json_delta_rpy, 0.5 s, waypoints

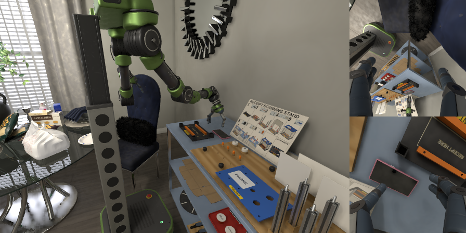R 658 -52 88, -6 2 -100, -42 91 4, 90, tips 0 -55 145, 12 52 147, -12 52 147. L 242 562 253, 16 -29 -94, 88 48 0, 126, tips 0 75 145, 12 -74 147, -12 -74 147. Base. Camera -157 -971 582, 43 84 -34, 89 -46 -2

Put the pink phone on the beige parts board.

{"right": {"position": {"x": 21.2, "y": -22.9, "z": -5.4}, "rotation": {"roll": -0.5, "pitch": -2.4, "yaw": 42.5}, "thumb": {"thumb_x": 0.0, "thumb_y": -0.5, "thumb_z": 0.1}, "index": {"index_x": 0.0, "index_y": -0.1, "index_z": -0.1}, "middle": {"middle_x": 0.0, "middle_y": 0.3, "middle_z": 0.0}}, "left": {"position": {"x": -0.1, "y": 0.1, "z": 0.0}}}
